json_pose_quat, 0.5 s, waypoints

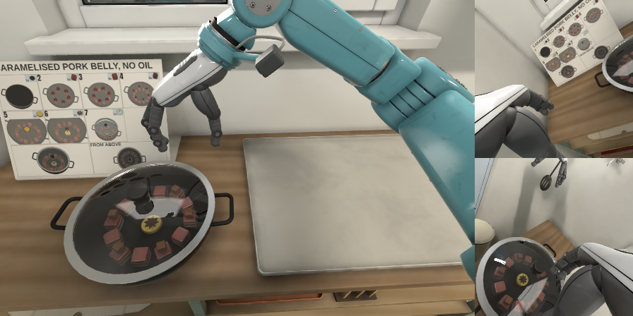R 508 -87 225, 1 1 -100, 33 94 1, 69, tips 15 4 125, 21 89 126, 4 89 125. L 410 330 264, 0 0 -100, -100 0 0, 96, tips 15 12 123, 21 -106 124, 4 -106 125. Base. Head -26 42. Camera 217 -37 438, 67 -32 -66, -43 -90 0
{"right": {"position": [0.508, -0.087, 0.225], "rotation": [0.003, 0.169, 0.986, 0.004], "gripper": 0.069, "thumb": [0.015, 0.004, 0.125], "index": [0.021, 0.089, 0.126], "middle": [0.004, 0.089, 0.125]}, "left": {"position": [0.410, 0.330, 0.264], "rotation": [0.001, -0.707, 0.707, 0.002], "gripper": 0.096, "thumb": [0.015, 0.012, 0.123], "index": [0.021, -0.106, 0.124], "middle": [0.004, -0.106, 0.125]}, "base": [0.000, 0.000, 0.000], "head": [-0.447, 0.725]}

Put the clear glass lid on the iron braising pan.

{"right": {"position": [0.504, -0.105, 0.228], "rotation": [0.002, 0.152, 0.988, 0.000], "gripper": 0.070}, "head": [-0.444, 0.726]}
